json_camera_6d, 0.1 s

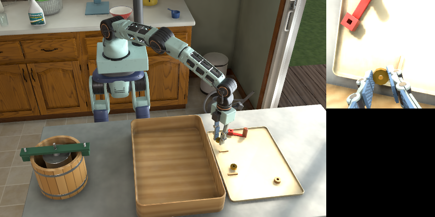R 260 138 1524, -1 80 61, 58 50 -65, 27. Base. Camera 1092, 0 -79 -61
{"arm": {"position": [0.260, 0.138, 1.524], "rotation": [0.817, -0.345, 0.461, 0.576, 0.498, -0.648], "gripper": 0.027}, "base": [0.000, 0.000, 0.000]}

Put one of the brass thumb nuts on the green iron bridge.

{"arm": {"position": [0.250, 0.102, 1.492], "rotation": [0.797, -0.363, 0.483, 0.604, 0.485, -0.632], "gripper": 0.000}, "base": [0.000, 0.000, 0.000]}
